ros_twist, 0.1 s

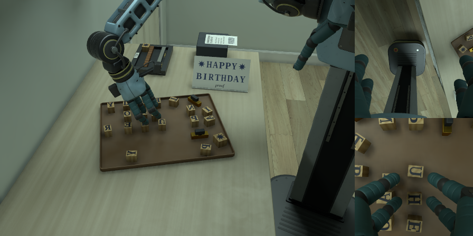R 376 -496 63, -27 33 -90, 78 63 -1, 34, tips 19 -25 131, 19 25 131, -19 25 131, -19 -25 131. L 404 -80 326, 0 0 -100, 0 -100 0, 112, tips 19 66 131, 19 -66 131, -19 -66 131, -19 66 131. Base. Camera 1010 -82 629, -70 -37 -61, -47 88 1

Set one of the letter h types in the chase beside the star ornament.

right_twist: {linear: {x: 0.000, y: 0.000, z: 0.000}, angular: {x: 0.00, y: 0.00, z: 0.00}}
right_gripper: {position: 0.034}
right_thumb: {thumb_x: 0.000, thumb_y: 0.000, thumb_z: 0.000}
right_index: {index_x: 0.000, index_y: 0.000, index_z: 0.000}
right_middle: {middle_x: 0.000, middle_y: 0.000, middle_z: 0.000}
right_ring: {ring_x: 0.000, ring_y: 0.000, ring_z: 0.000}
left_twist: {linear: {x: 0.000, y: 0.000, z: 0.000}, angular: {x: 0.00, y: 0.00, z: 0.00}}
left_gripper: {position: 0.112}
left_thumb: {thumb_x: 0.000, thumb_y: 0.000, thumb_z: 0.000}
left_index: {index_x: 0.000, index_y: 0.000, index_z: 0.000}
left_middle: {middle_x: 0.000, middle_y: 0.000, middle_z: 0.000}
left_ring: {ring_x: 0.000, ring_y: 0.000, ring_z: 0.000}
cmd_vel: {linear: {x: 0.000, y: 0.000}, angular: {z: 0.00}}
